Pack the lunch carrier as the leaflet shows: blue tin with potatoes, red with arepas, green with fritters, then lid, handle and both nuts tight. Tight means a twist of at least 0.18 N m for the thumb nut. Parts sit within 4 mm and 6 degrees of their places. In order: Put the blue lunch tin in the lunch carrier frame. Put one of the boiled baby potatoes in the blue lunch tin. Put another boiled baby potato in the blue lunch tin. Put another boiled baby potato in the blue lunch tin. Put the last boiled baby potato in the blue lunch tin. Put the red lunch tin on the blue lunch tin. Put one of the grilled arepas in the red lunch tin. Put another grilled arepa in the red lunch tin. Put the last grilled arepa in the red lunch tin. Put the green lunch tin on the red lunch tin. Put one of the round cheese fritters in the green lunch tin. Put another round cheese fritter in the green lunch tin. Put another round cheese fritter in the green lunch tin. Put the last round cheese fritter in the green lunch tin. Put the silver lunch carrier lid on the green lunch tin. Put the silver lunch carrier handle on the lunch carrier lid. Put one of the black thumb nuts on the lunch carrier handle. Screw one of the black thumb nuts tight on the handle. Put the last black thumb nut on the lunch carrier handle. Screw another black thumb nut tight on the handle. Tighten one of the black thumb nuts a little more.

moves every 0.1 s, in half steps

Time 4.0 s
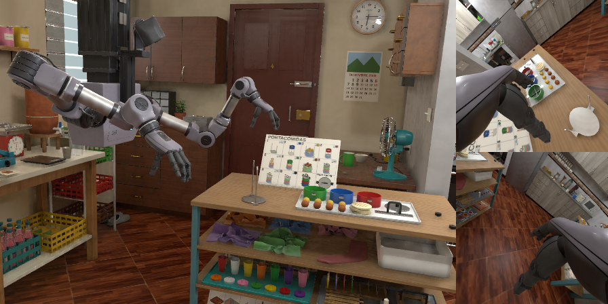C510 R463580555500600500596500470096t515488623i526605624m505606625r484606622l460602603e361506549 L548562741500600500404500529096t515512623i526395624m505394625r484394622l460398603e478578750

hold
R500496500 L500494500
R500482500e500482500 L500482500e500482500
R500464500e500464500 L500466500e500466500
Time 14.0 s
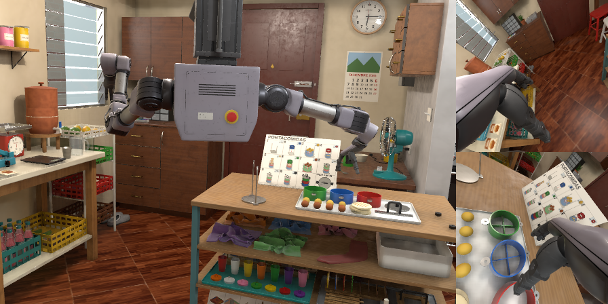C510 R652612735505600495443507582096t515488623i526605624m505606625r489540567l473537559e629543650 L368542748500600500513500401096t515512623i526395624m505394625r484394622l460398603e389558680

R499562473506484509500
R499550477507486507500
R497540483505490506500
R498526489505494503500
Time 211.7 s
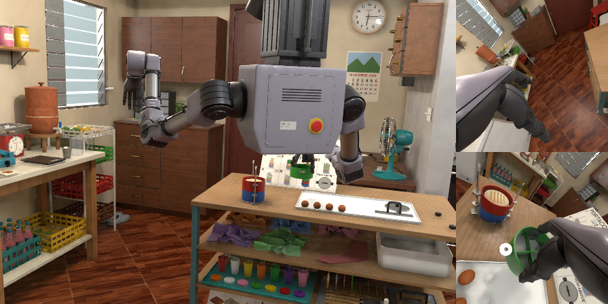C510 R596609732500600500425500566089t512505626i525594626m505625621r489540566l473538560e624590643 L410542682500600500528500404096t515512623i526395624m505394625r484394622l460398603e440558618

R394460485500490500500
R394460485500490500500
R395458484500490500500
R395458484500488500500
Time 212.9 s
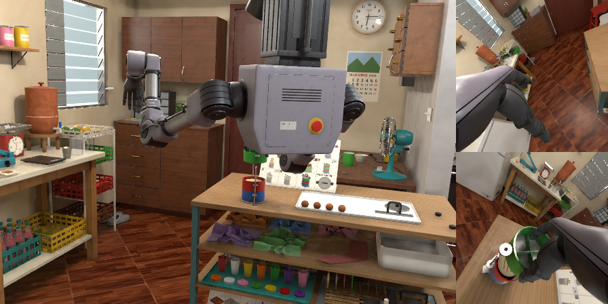C510 R542592724501600500414501552089t512505626i525594626m505626621r489540566l473538560e571584646 L410542682500600500528500404096t515512623i526395624m505394625r484394622l460398603e440558618

hold
hold
R501520498497502501500
R501540496
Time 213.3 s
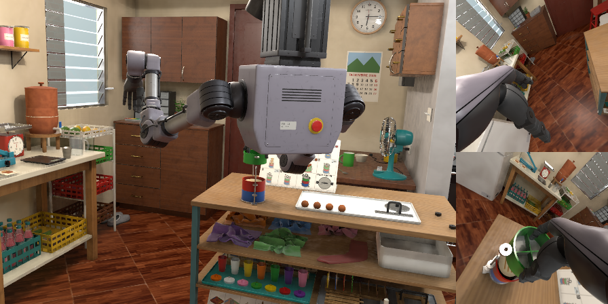C510 R542594724501600499415501552089t512505626i525594626m505626621r489540566l473538560e572584645 L410542682500600500528500404096t515512623i526395624m505394625r484394622l460398603e440558618

R501548496497502501500
R500538500
R501520503
R500508500
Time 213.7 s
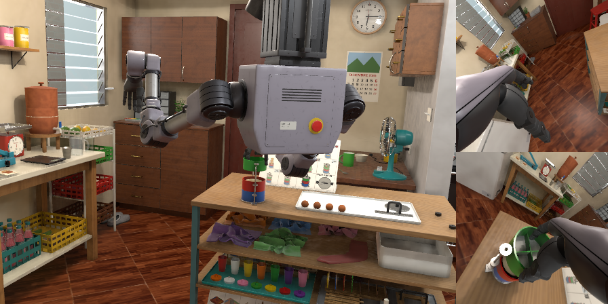C510 R542601723501600498415502553089t512505626i525594626m505626621r489540566l473538560e573587643 L410542682500600500528500404096t515512623i526395624m505394625r484394622l460398603e440558618

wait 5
R500498500
hold
hold
R500502500
R499504502499500502500
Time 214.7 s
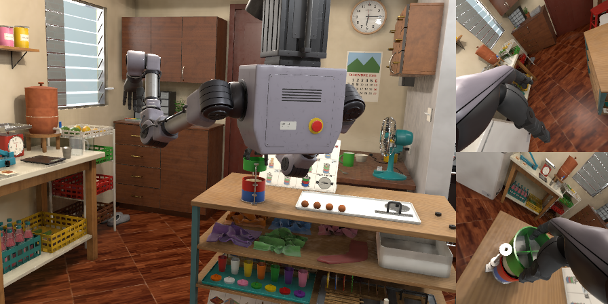C510 R542601723501600498415501553089t512505626i525594626m505626621r489540566l473538560e573587642 L410542682500600500528500404096t515512623i526395624m505394625r484394622l460398603e440558618

R499508502
R500510500
R500512500
R500510500
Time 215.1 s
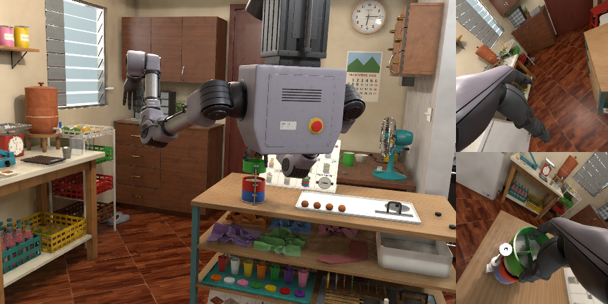C510 R542604723500600498415501553089t512505626i525594626m505626621r489540566l473538560e573588642 L410542682500600500528500404096t515512623i526395624m505394625r484394622l460398603e440558618

R500506500
hold
hold
hold
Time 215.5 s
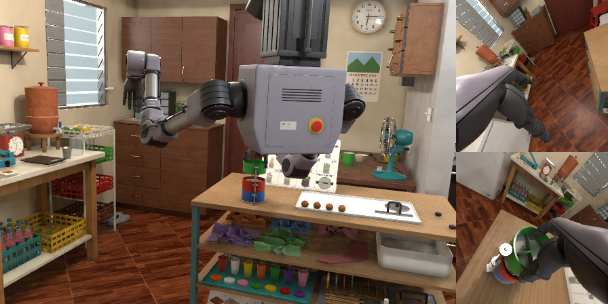C510 R542605723500600498415501553089t512505626i525594626m505626621r489540566l473538560e573588641 L410542682500600500528500404096t515512623i526395624m505394625r484394622l460398603e440558618

R500520500
R500540500
R500544500
R502532501
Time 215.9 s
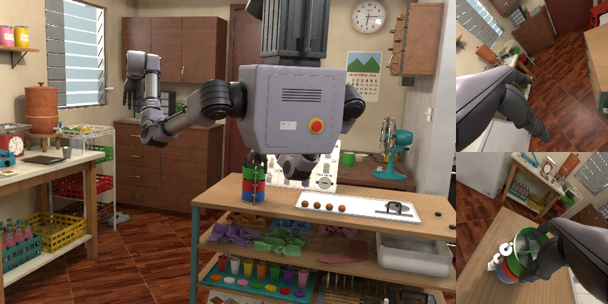C510 R542612723500600497415501553089t512505626i525594626m505626621r489540566l473538560e574590640 L410542682500600500528500404096t515512623i526395624m505394625r484394622l460398603e440558618

R502516501
hold
hold
Rt505493499m500509496
Rt508483496m500513492
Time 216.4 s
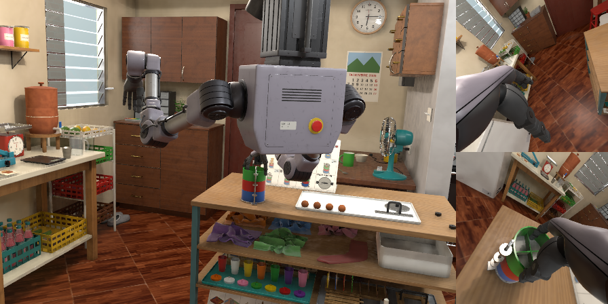C510 R542613723500600498415501553091t513504626i525594626m505627621r489540566l473538560e575590639 L410542682500600500528500404096t515512623i526395624m505394625r484394622l460398603e440558618

Rt511481496m500513492
R498502499t503490497m500509494
Rt496502500m500502499
Rt494507502m500499502
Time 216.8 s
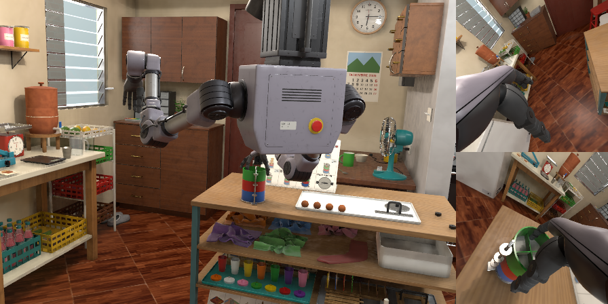C510 R542613723500600498415501553096t519489623i525594626m505641612r489540566l473538560e575590639 L410542682500600500528500404096t515512623i526395624m505394625r484394622l460398603e440558618

Rt496506502m500497503
Rt498504501
hold
hold
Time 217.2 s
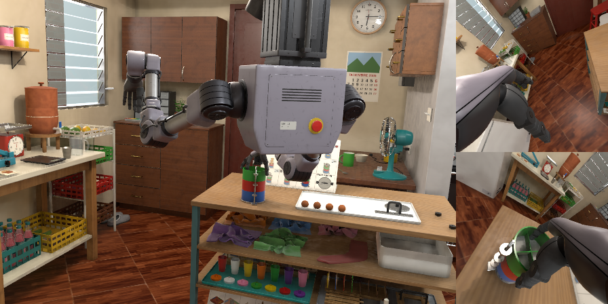C510 R542613723500600498415501553096t515496624i525594626m505638615r489540566l473538560e575590639 L410542682500600500528500404096t515512623i526395624m505394625r484394622l460398603e440558618

R500472500
R502442501
R501416503
R500410500
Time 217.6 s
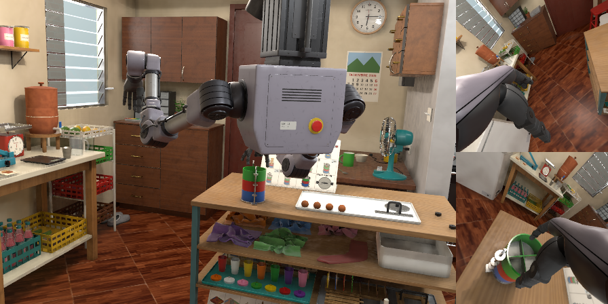C510 R542601723500600498415501553096t515496624i525594626m505638615r489540566l473538560e573588642 L410542682500600500528500404096t515512623i526395624m505394625r484394622l460398603e440558618

R498422499
R500446500
R500472500
hold
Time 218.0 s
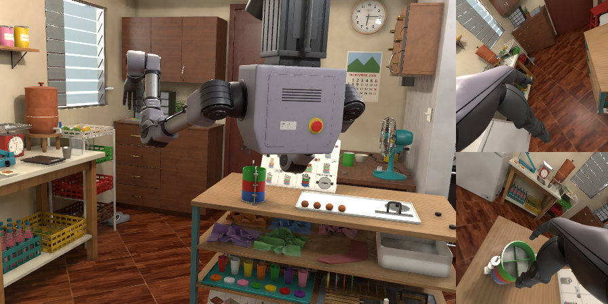C510 R542591723500600498415501553096t515496624i525594626m505638615r489540566l473538560e572584646 L410542682500600500528500404096t515512623i526395624m505394625r484394622l460398603e440558618

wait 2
Ri500501500m500499500
Rt500498500i500503500m500480508
Rt500495500i501507500m500435504
Rt500493499i501509499m500415475
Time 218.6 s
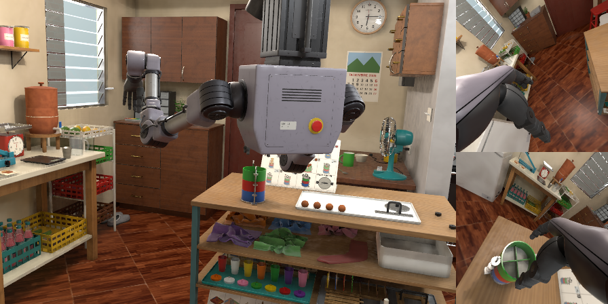C510 R542591723500600498415501553094t515493624i525598626m505608625r489540566l473538560e572583646 L410542682500600500528500404096t515512623i526395624m505394625r484394622l460398603e440558618

Ri501507499m500435452
Rt500497499m500473458
hold
Rm500499494
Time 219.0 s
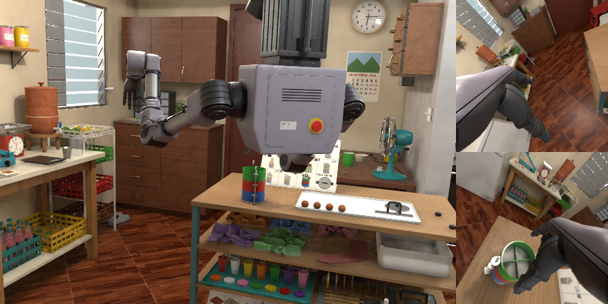C510 R542591723500600498415501553071t515488623i526605625m505544576r489540566l473538560e572583646 L410542682500600500528500404096t515512623i526395624m505394625r484394622l460398603e440558618

hold
B500504500
B499513499
B499526497
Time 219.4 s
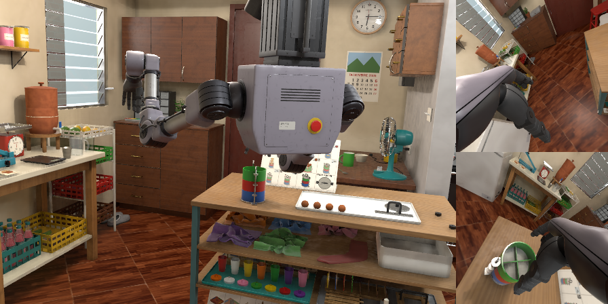C510 R540591723500600498415501553071t515488623i526605625m505543574r489540566l473538560e570583645 L408542681500600500528500404096t515512623i526395624m505394625r484394622l460398603e439558618

B498540495
B497552494
B496559493
B496564493
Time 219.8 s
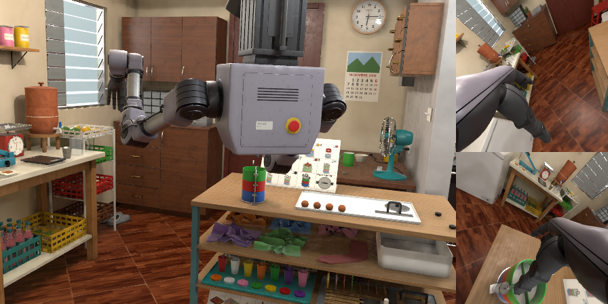C510 R524591716500600498416501554071t515488623i526605625m505543574r489540566l473538560e552583639 L391542677500600500526500403096t515512623i526395624m505394625r484394622l460398603e421558613

B497564493
B497562493
B497555493
B497546495
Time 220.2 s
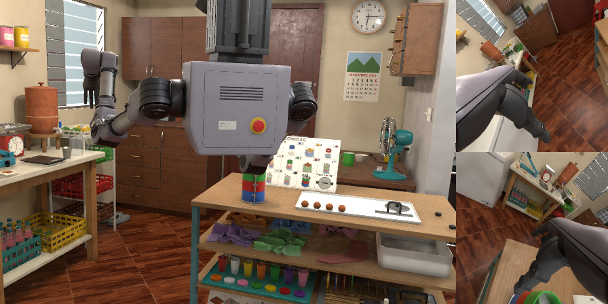C510 R502591708500600498417501556071t515488623i526605625m505543574r489540566l473538560e529583630 L369542672500600500524500403096t515512623i526395624m505394625r484394622l460398603e397558607

B498536496
B499523498
B499509499
hold
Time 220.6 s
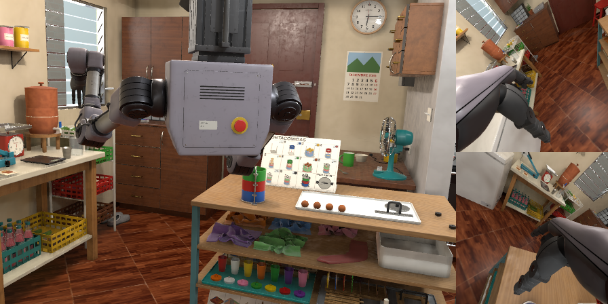C510 R493591705500600498418501557071t515488623i526605625m505543574r489540566l473538560e519583627 L359542670500600500523500403096t515512623i526395624m505394625r484394622l460398603e387558605

hold
hold
hold
R504502498t500502501
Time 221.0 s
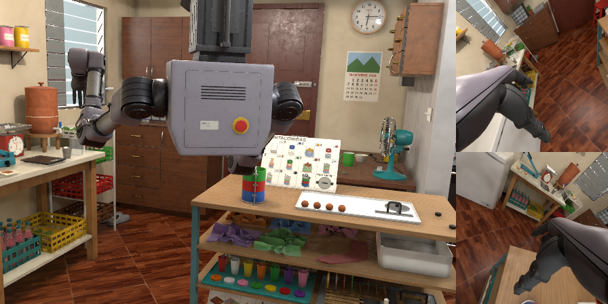C510 R494591705500600498418501557071t515488623i526605625m505543574r489540566l473538560e520583627 L360542670500600500523500403096t515512623i526395624m505394625r484394622l460398603e388558605

R525508493500502500500t501509501i500497501
R552518485503504499500t500512501i499493501
R576528477504506498500t500513501i499490501
R592534471504508498500t500511500i499490500
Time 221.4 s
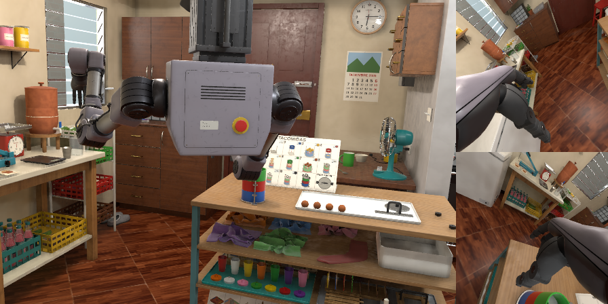C510 R503594702500600500419501559055t515500624i525597626m505543574r489540566l473538560e527589624 L360542670500600500523500403096t515512623i526395624m505394625r484394622l460398603e388558605

R601536472504508498500t500511500i499491500
R606538476504508498500t500511500i499490500
R605538482503510499500t500511500i499490500
R605538485503510499500t500511500i499490500
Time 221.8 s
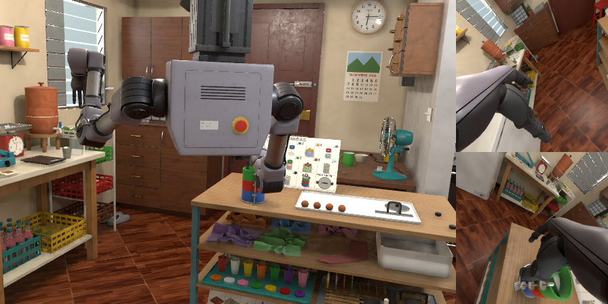C510 R525602697502600503423500564035t515514624i524584626m505543574r489540566l473538560e550598616 L360542670500600500523500403096t515512623i526395624m505394625r484394622l460398603e388558605

R607538489506508499500t500508500i499490500
R607538493506508499500t500501500
R603536498506508499500t500500499i500495500
R605538502504510498500t500498500
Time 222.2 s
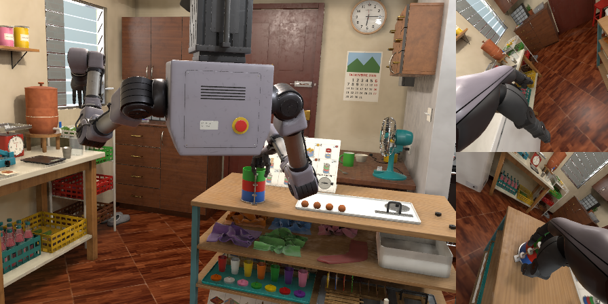C510 R547610696503600506427498568024t515520624i523574626m505543574r489540566l473538560e579597606 L360542670500600500523500403096t515512623i526395624m505394625r484394622l460398603e388558605

R606538505504510498500t500506499i499492498m500500499r500500499l500500499
R605538509506510499500t500499500i500498499m500501500r500500499l500500499
R604538515506508499500t500501500i500499500m500500501r500499500l500499500
R605538521506508499500t500505499i499495499m500500499r500500499l500500499
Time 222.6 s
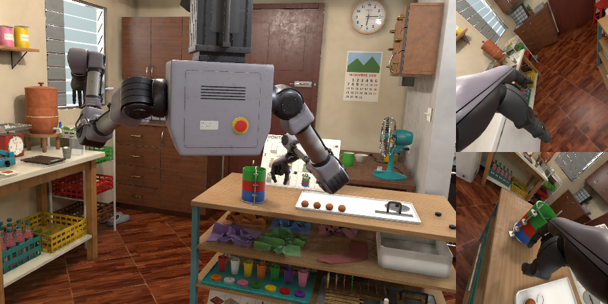C510 R569618698505599509432497573021t515521624i523570625m505544574r489540566l473537559e601587599 L360542670500600500523500403096t515512623i526395624m505394625r484394622l460398603e388558605

R603536527506510499500t500500501i500501501m500499500r500500501l500500501
R601536530506510499500t500501500i500499500
R595538531506508499500t500498501i500504501m500500501r500500501l500500501
R584540529504508498500
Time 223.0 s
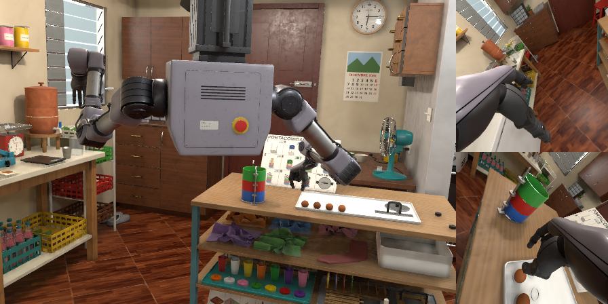C510 R590626703506599512436495577018t515523624i522569625m505543574r489540566l473537560e608580600 L360542670500600500523500403096t515512623i526395624m505394625r484394622l460398603e388558605

R557542520504506498500t500499500
R523540509
R504526501
hold
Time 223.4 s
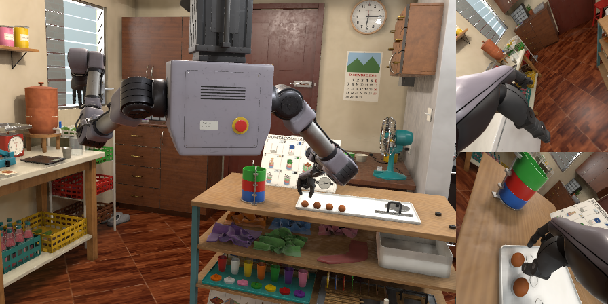C510 R598633706507599513438494578020t515522624i523571626m505543575r489540566l473537560e606581601 L360542670500600500523500403096t515512623i526395624m505394625r484394622l460398603e388558605

hold
hold
R500520500
R500538500
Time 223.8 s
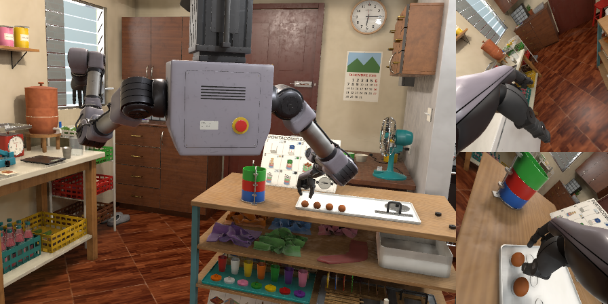C510 R598634706507599513438494578020t515522624i523571626m505543575r489540566l473537560e606581601 L360542670500600500523500403096t515512623i526395624m505394625r484394622l460398603e388558605

R498544499
R500536500
R500520500
hold
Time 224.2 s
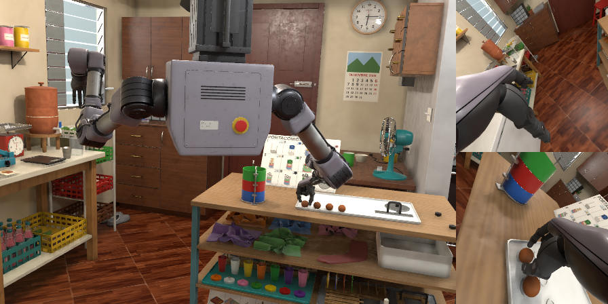C510 R598642706507599513438494578020t515522624i523571626m505543575r489540566l473537560e602584602 L360542670500600500523500403096t515512623i526395624m505394625r484394622l460398603e388558605

hold
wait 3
R502500501
R503500502
hold
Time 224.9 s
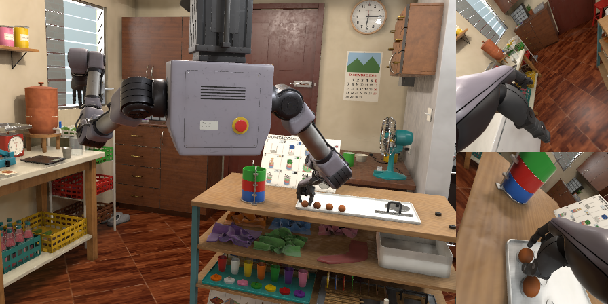C510 R598642706507599513438494578020t515522624i523571626m505543575r489540566l473537560e602584603 L360542670500600500523500403096t515512623i526395624m505394625r484394622l460398603e388558605

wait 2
Rt500504500i500496500
Rt500505500i499494500
Rt500505500i499494500
Rt500504500i499494500
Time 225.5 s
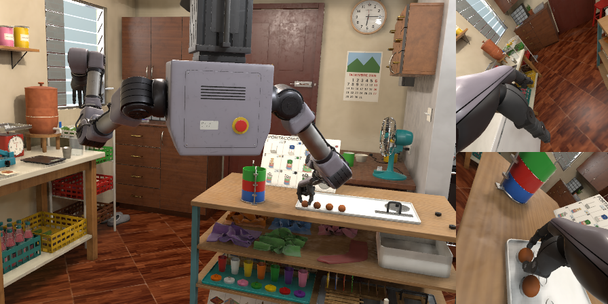C510 R598642706507599513438494578014t515525624i522567626m505543575r489540566l473537560e602584603 L360542670500600500523500403096t515512623i526395624m505394625r484394622l460398603e388558605

Rt501502500i500496499
Rt501505499i500494498m500500497r500500497l500500498
R498486499
R497458501t500508498i499493498m500500497r500500497l500500497
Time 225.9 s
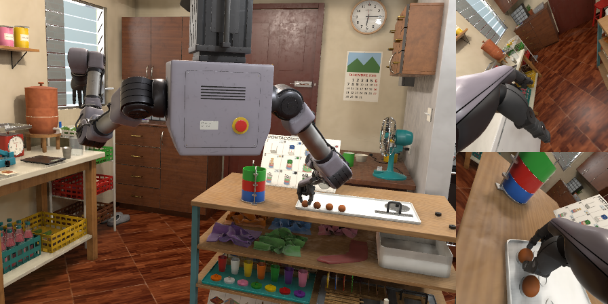C510 R598641706507599513438494578013t515526625i522565626m505543572r489540564l473537558e603584602 L360542670500600500523500403096t515512623i526395624m505394625r484394622l460398603e388558605

R484432509m500500497r500500497
R460420519t501507499m500500497r500500497l500500498
R438414530m500500497l500500498
R427418535m500500497r500501498
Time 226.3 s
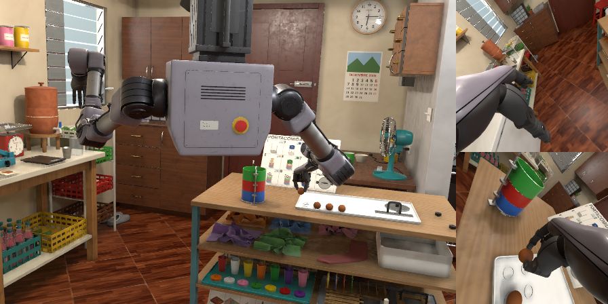C510 R591625710507599513438494578012t514527624i522564625m505544569r489540561l473537556e603582605 L360542670500600500523500403096t515512623i526395624m505394625r484394622l460398603e388558605

R424424537
R417430540r500501499l500501499
R416436542
R412440544
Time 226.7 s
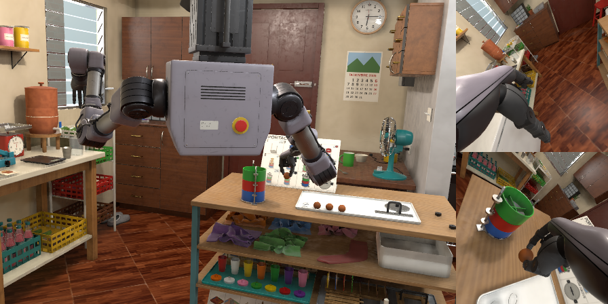C510 R574610718507599513438494579011t514527624i522564625m505544567r488541559l473538554e590586616 L360542670500600500523500403096t515512623i526395624m505394625r484394622l460398603e388558605

R408446546
R405454546
R402466547
R406480545
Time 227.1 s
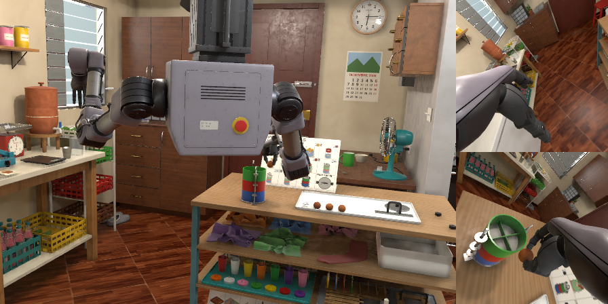C510 R555601728507599513438494578011t515527624i522564625m505544567r488541559l473538554e568585630 L360542670500600500523500403096t515512623i526395624m505394625r484394622l460398603e388558605

R425502536
R459524521
R487530505
R497518501
